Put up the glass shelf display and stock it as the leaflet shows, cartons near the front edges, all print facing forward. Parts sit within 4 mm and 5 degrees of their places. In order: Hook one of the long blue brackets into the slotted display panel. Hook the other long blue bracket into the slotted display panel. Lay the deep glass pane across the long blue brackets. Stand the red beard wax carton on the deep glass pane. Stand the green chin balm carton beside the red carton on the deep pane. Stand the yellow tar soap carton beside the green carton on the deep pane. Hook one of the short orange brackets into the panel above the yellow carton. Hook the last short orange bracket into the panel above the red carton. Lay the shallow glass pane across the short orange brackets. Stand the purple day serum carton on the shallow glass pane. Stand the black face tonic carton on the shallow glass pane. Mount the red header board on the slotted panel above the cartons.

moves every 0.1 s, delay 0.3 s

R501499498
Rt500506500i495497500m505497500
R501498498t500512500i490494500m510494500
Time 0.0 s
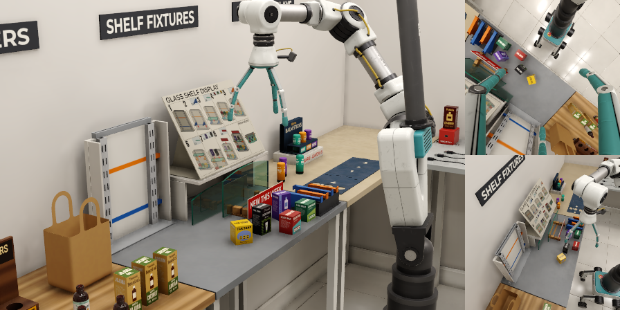C516 R520608735500600500459500409175t500404700i583548700m417548700e587547793

Rt500512500i490494500m510494500
Rt500511500i491495500m509495500
Rt500511500i490495500m510495500
Rt500511500i491495500m509495500
Rt500511500i491495500m509495500
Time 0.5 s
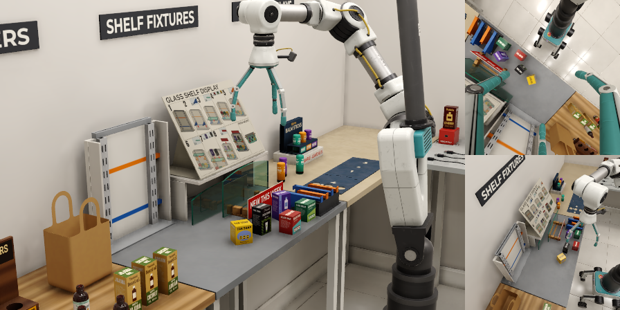C516 R520608735500600500459500409154t500417700i572542700m428542700e587547793

Rt500511500i491494500m509494500
Rt500511500i491494500m509494500
Rt500511500i490494500m510494500
R501498498t500511500i490495500m510495500
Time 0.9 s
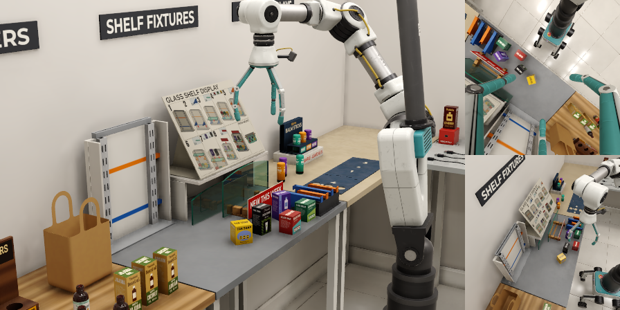C516 R520608735500600500459500409127t500431700i561535700m439535700e587547793

R501498497t500511500i490495500m510495500
Rt500512500i490494500m510494500
Rt500512500i490494500m510494500
Rt500512500i490494500m510494500
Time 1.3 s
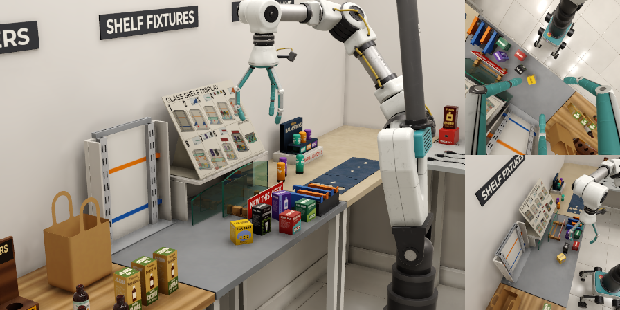C516 R520608735500600500459500409098t500446700i548528700m452528700e587547792

Rt500512500i490494500m510494500
Rt500512500i489494500m511494500
Rt500513500i489494500m511494500
Rt500512500i489494500m511494500
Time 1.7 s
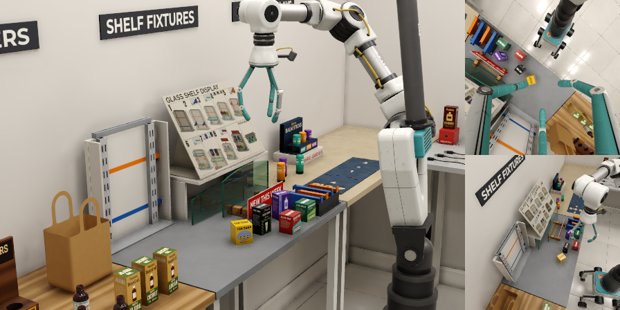C516 R520608734500600500459500409068t500462700i536521700m464521700e587547792

Rt500506500i490494500m510494500
Rt500503500i495497500m505497500
Rt500503499i497498499m503498499 B501504499
Rt500501500i499499500m501499500 B504513496
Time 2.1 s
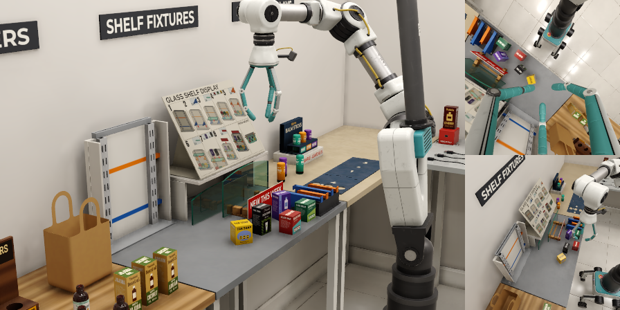C516 R520608734500600500459500409036t500478700i522513700m478513700e587547792

B507523492
B510533489
B513542487
B516550484
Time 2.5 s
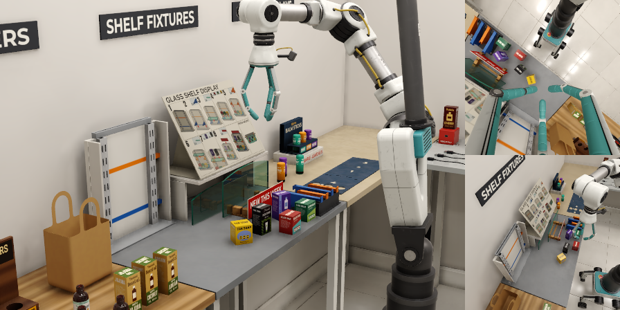C516 R519608734500600499458499409028t500480700i518510700m482510700e585547788

B517555482
B519559481
B520562480
B521564479
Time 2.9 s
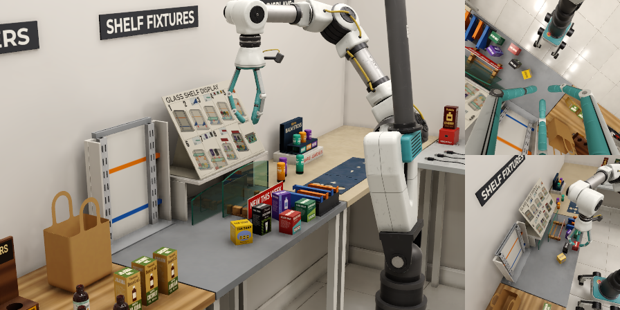C516 R506608722500600500454500411028t500479700i518510700m482510700e573547773

B521564478
B521563479
B519560480
B518556482
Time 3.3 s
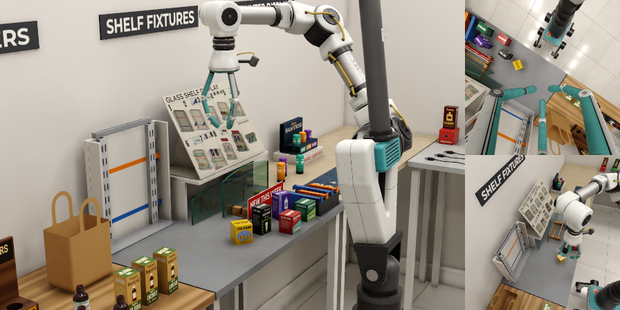C516 R488608709500600500449500414028t500479700i518510700m482510700e559547756

B516550484
B514543486
B511535489
B508526492
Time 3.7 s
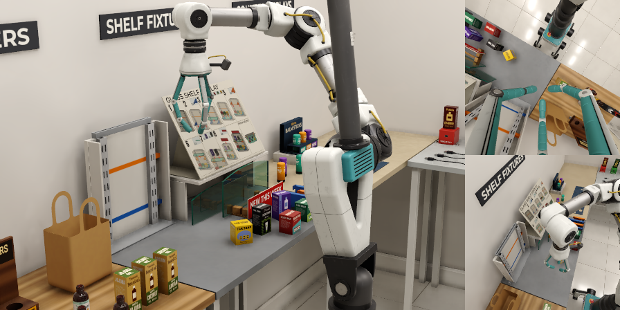C516 R470608697500600500444500417028t500479700i518510700m482510700e545547742

B505516495
hold
hold
hold
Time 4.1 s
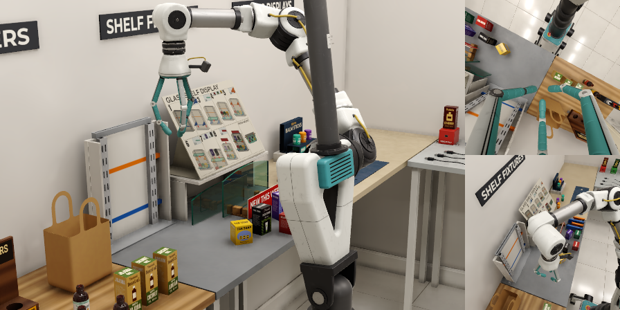C516 R460608690500600500441500419028t500479700i518510700m482510700e538547735

hold
hold
hold
hold
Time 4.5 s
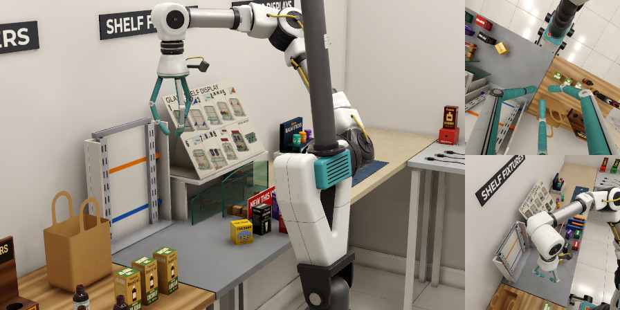C516 R461608692500600500441500419028t500479700i518510700m482510700e538547735

hold
hold
hold
hold
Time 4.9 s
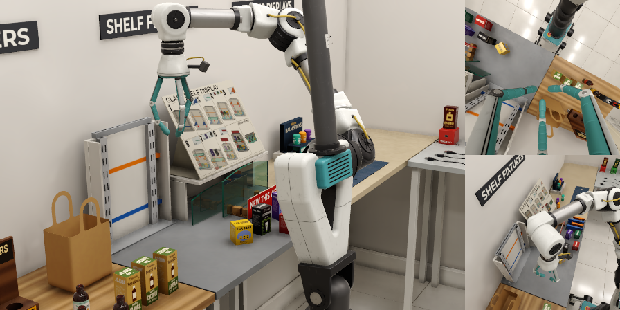C516 R460608691500600500441500419028t500479700i518510700m482510700e538547734

R500500498
hold
Re500498502
Re500495502
Re500493502
Re500492502
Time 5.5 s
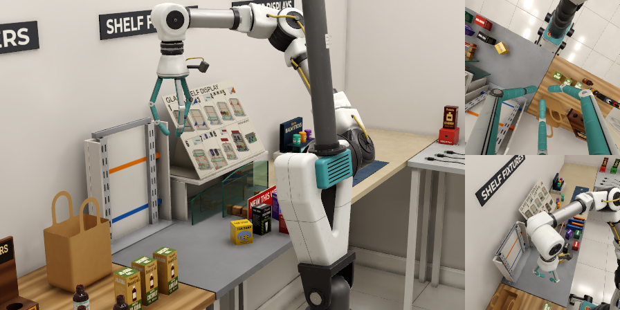C516 R460608691500600500441500419028t500479700i518510700m482510700e538547734

R500501499e500491502
Re500489502
Re500487503
Re500486503
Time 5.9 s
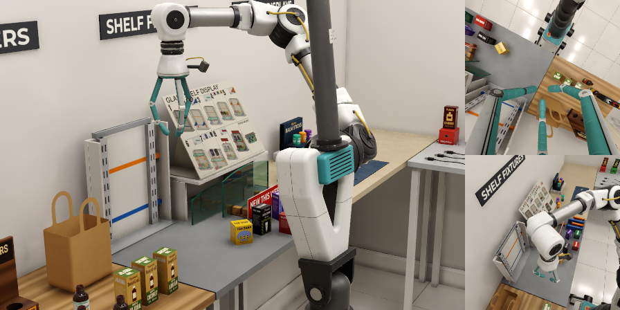C516 R460608691500600500441500419028t500479700i518510700m482510700e538544735

Re499484503
Re499484503
Re499482503
Re498482503
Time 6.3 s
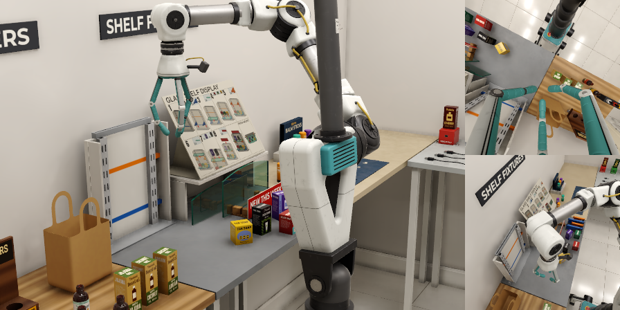C516 R460608691500600500441500419028t500479700i518510700m482510700e538539735

Re498481503
Re498481503
Re497481503
Re497481503
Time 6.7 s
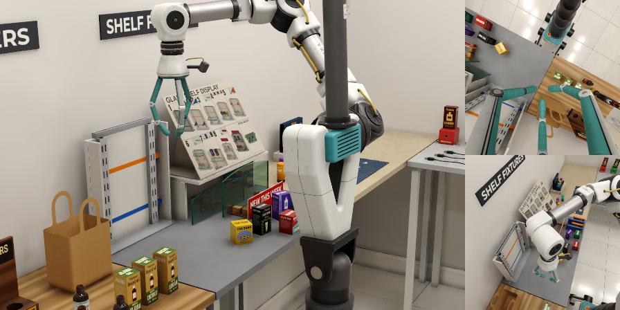C516 R460608691500600500441500419028t500479700i518510700m482510700e538532735

Re497481503
Re496482504
Re496482504
Re495482504
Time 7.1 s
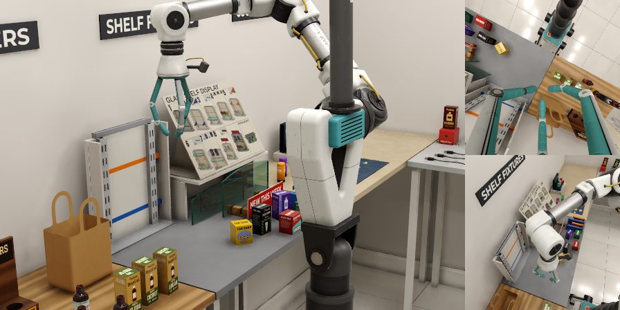C516 R460608691500600500441500419028t500479700i518510700m482510700e537525736

Re495482504
Re495482504
Re494482504
R500498498e494482504
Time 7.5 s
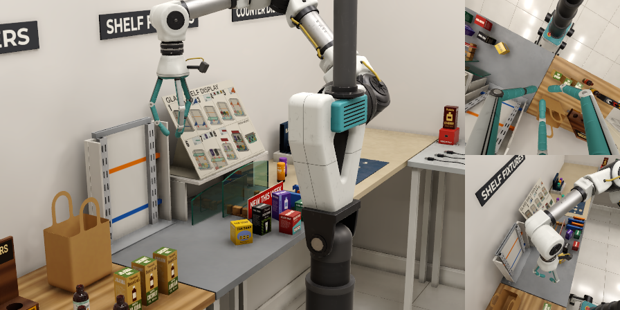C516 R460608691500600500441500419028t500479700i518510700m482510700e535519736

Re493482504
Re493482503
Re493483503
Re494485503
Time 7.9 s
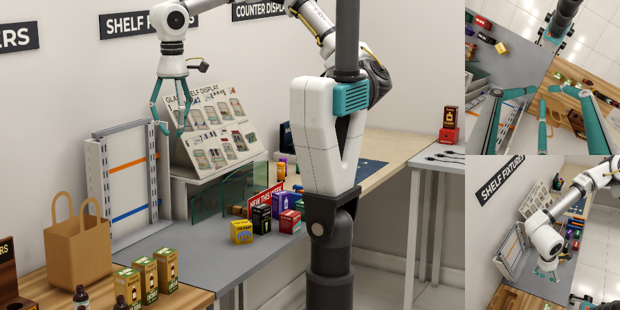C516 R460608691500600500441500419028t500479700i518510700m482510700e533513737

Re495488503
Re496490503
Re496492503
R500498499
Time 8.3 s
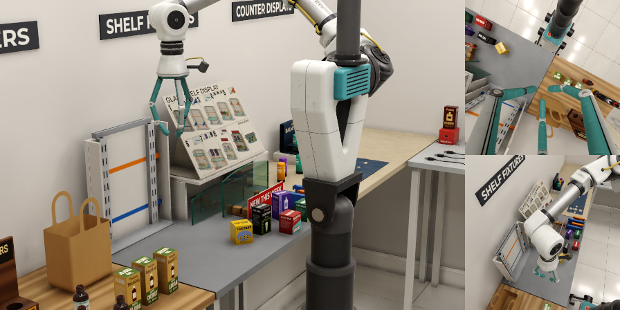C516 R460608691500600500441500419028t500479700i518510700m482510700e531507738

Re498495502
hold
Re499497502
hold
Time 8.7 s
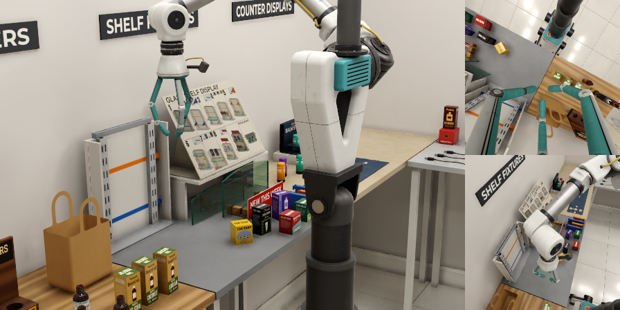C516 R460608691500600500441500419028t500479700i518510700m482510700e529505738

hold
hold
hold
R501499497
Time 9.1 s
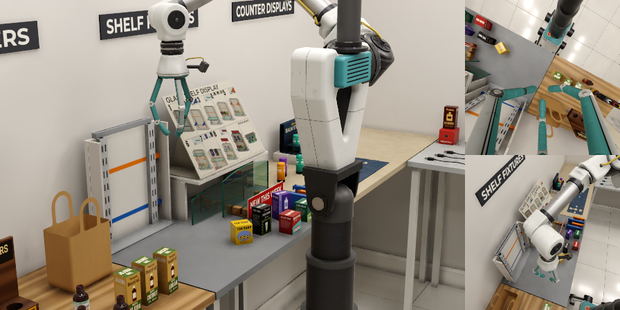C516 R460608691500600500441500419028t500479700i518510700m482510700e529504738

R501499495498499500500
R501500490495497500500
R502501485492495501500e502509511
R502501479488493501500e503512515
R502500473484491502500e505515519
R503498467480490503500e507521524
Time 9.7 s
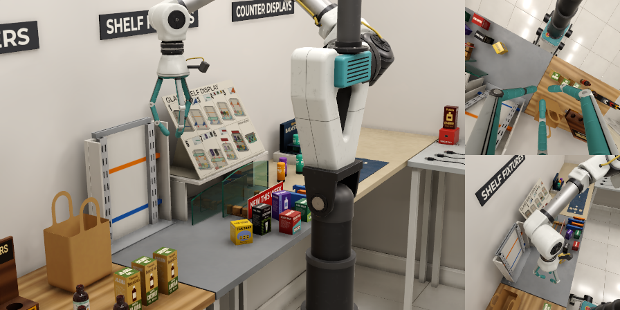C516 R460608689500600495443496418028t500479700i518510700m482510700e529505740

R502495464476489505500e509526528
R500491461473488508500e512531532
R499485461471489511500e514536534
R496479463469490514500e517541536
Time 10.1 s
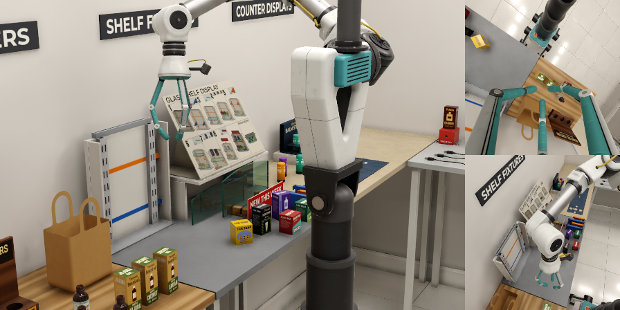C516 R461608678499597474453477415028t500479700i518510700m482510700e531511746

R493472467468491517500e520545537
R489467475467494520500e524549537
R485462485467498523500e530551537
R481460497469502525500e534556536
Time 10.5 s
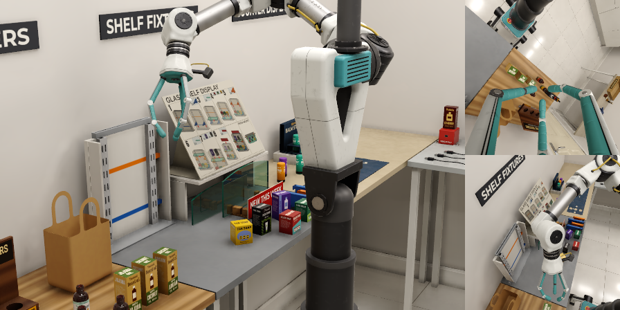C516 R459601663491582443469443424028t500479700i518510700m482510700e536522757

R477459512471507527500e540557534
R473462528475512528500e543559530
R471468546479518528500e549557526
R471477563485523527500e555557523
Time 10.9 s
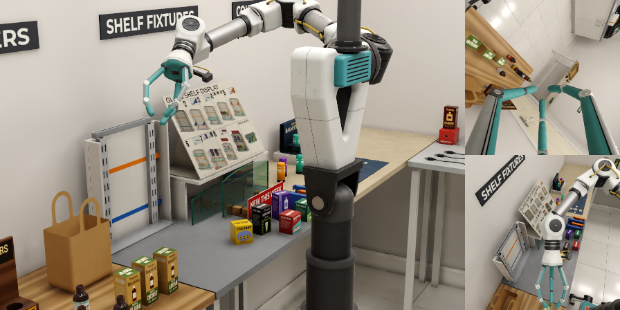C516 R452586659473551418489414450028t500479700i518510700m482510700e545539768

R474489579490528524500
R478503593497531520500e563548513
R485517604503533516500e566541508
R495531612509534510500e569534503
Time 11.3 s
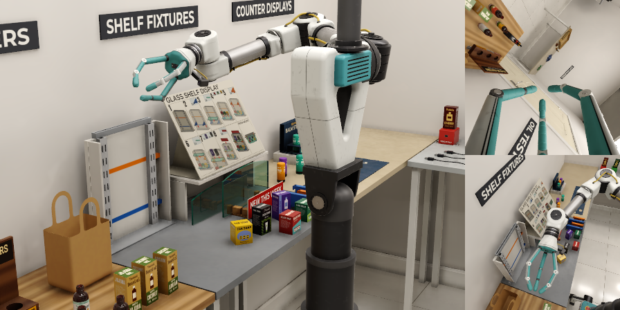C516 R440575678443521421508405469028t500479700i518510700m482510700e562557776

R507546616514534504500e569530499
R520558617518533498500e570524495
R534568614521530492500e569519491
R549575608523526486500e567511488
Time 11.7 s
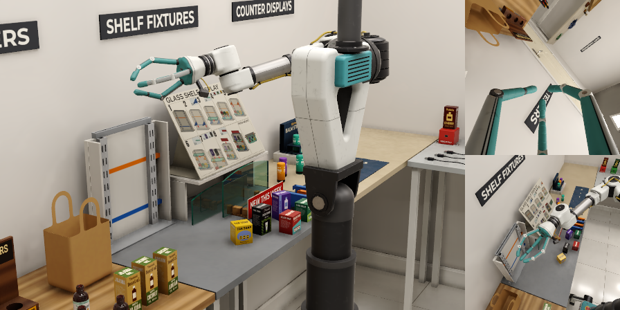C516 R435584717415515449508409459028t500479700i518510700m482510700e583569779

R563579601524522481500e566505485
R574578594524518477500e561496484
R584575586523514474500e556492482
R591570578521510472500e553487481
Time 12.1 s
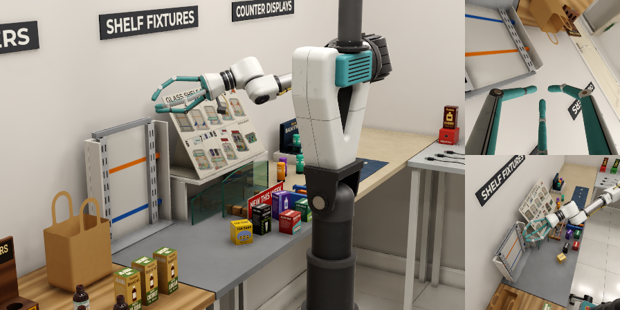C516 R448609757407534484482422440028t500479700i518510700m482510700e605574775

R595564570519506471500e547484481
R597556562516503472500e541481482
R597546555514501472500
R596538548511499474500
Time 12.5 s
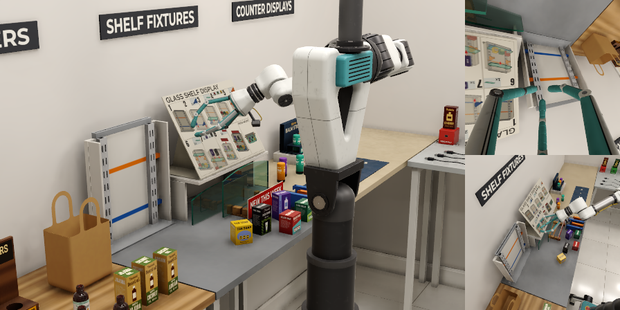C516 R478635787421561507454449428028t500479700i518510700m482510700e623570769

R592529541509498475500
R586522535507497477500
R579515529505496479500
R571509524504496482500
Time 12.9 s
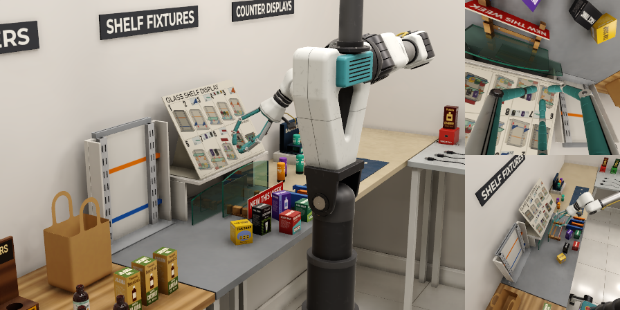C516 R511651806442580517442475422028t500479700i518510700m482510700e635563763

R563505519502496484500
R555502515502496487500e507478492
R545499511501496489500e504477495
R537498508501496491500
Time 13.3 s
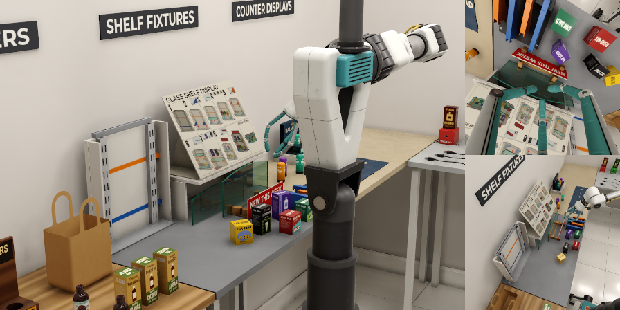C516 R537656816460589519442492419028t500479700i518510700m482510700e642558759

R528497505500497493500
R519497503500498495500
R511498501
hold
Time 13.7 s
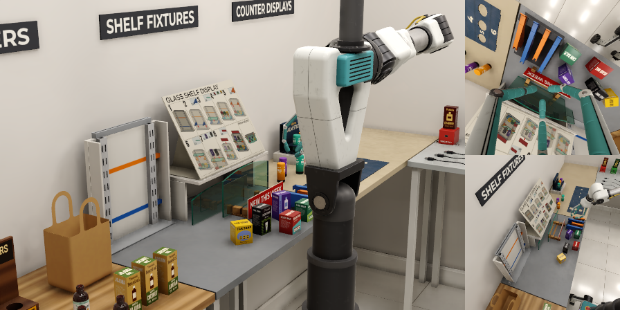C516 R552657819469593519446499416028t500479700i518510700m482510700e643551757

hold
hold
hold
hold
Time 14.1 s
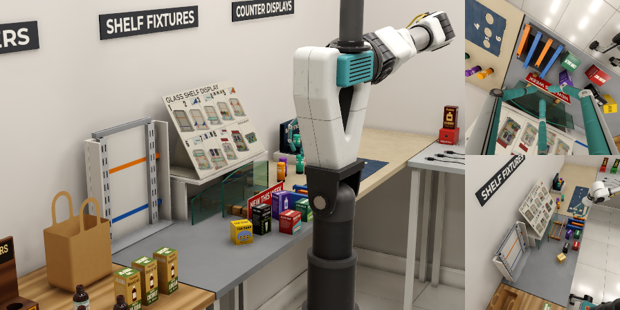C516 R554657820471594518446500416028t500479700i518510700m482510700e644551757

hold
R499498497
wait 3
R500506498t500501500i499500500m501499500
R501516498501500501500t500502500
R501532498502500502500
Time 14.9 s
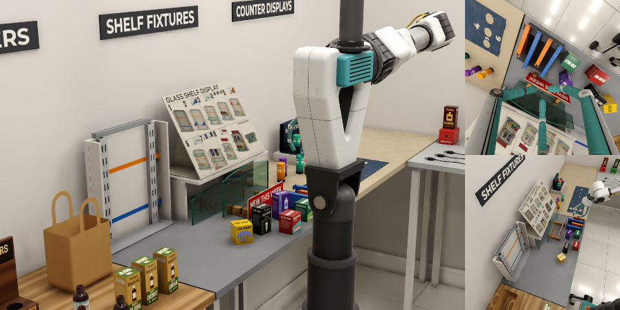C516 R554656820471594518446500416028t500479700i518510700m482510700e644551757

R501544498503500503500
R501553498503500504500
R501555497
R501552497502500503500
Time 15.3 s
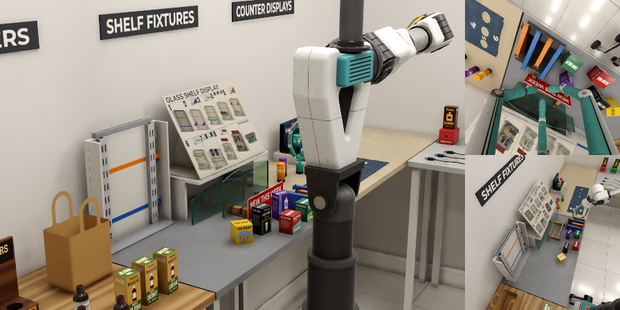C516 R554665820469593520446500416025t500481700i517510700m483509700e642553758

R501547497
R501538498
R501528498
R501517498
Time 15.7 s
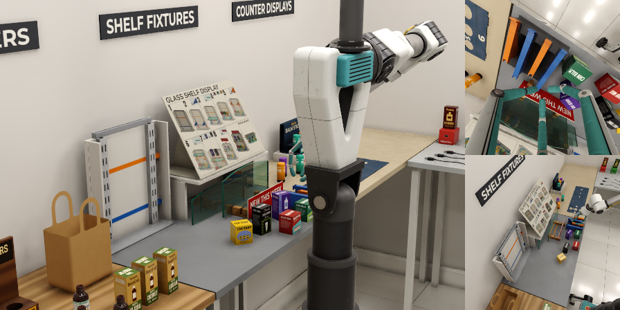C516 R554683820466592521446500416025t500481700i517510700m483509700e638560761

hold
hold
hold
hold
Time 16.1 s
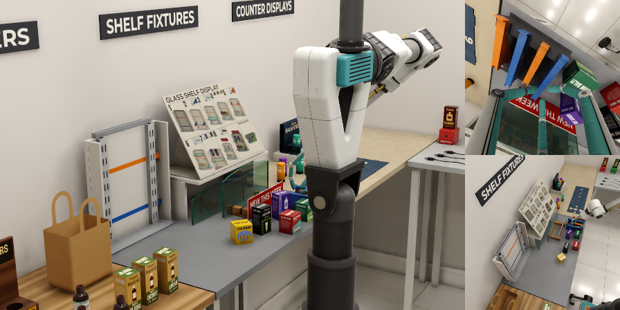C516 R555691820466591522446500416025t500481700i517510700m483509700e636564763

R499506496500501500500
R499513495
R499519495
R500520497
R500514497
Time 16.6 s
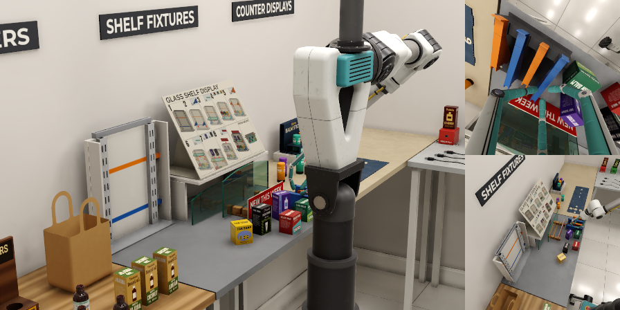C516 R554693820466591522446500416025t500481700i517510700m483509700e636566763

hold
R500501498
Rt500501500i497498500m503499500
Ri495497500m505498500
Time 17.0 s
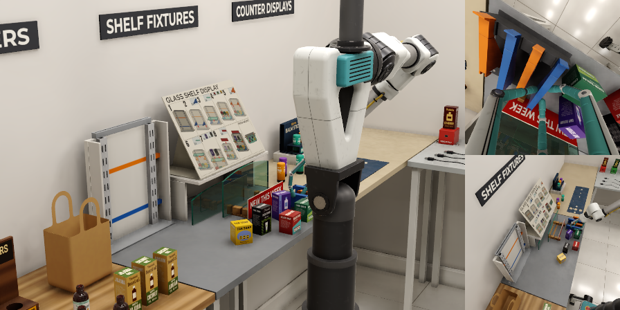C516 R554698819466592522446500416025t500481700i517510700m483509700e634569764

Rm505497500
Ri495497500m505497500
Ri495497500m505497500
Ri495497499m500499499
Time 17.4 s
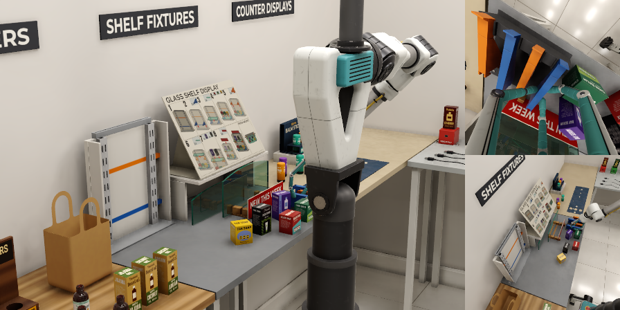C516 R554699819466592522446500416020t500481700i513508700m487508700e634569764

Ri494496499
hold
Ri495496499
Ri495495499
